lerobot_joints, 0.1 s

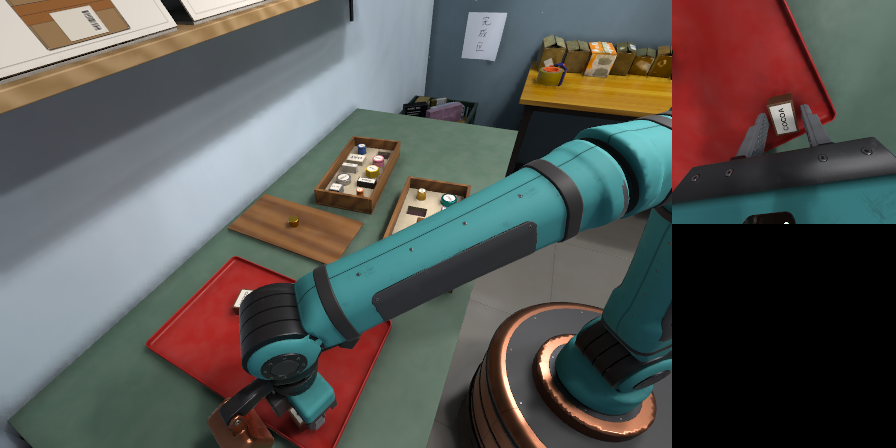R joints -26 13 96 0 71 -28, 700 313 32, 0 0 -100, -81 58 0, 46. Base. Camera 574 490 584, 20 -72 -66, -98 -20 -7
{"j1.pos": -26.1, "j2.pos": 12.6, "j3.pos": 95.9, "j4.pos": 0.0, "j5.pos": 71.2, "j6.pos": -28.3, "grip.pos": 42, "forward.pos": 0.0, "left.pos": 0.0, "turn_left.pos": 0.0}

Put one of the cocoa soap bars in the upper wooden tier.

{"j1.pos": -26.1, "j2.pos": 12.7, "j3.pos": 95.9, "j4.pos": 0.0, "j5.pos": 71.3, "j6.pos": -28.3, "grip.pos": 5, "forward.pos": 0.0, "left.pos": 0.0, "turn_left.pos": 0.0}
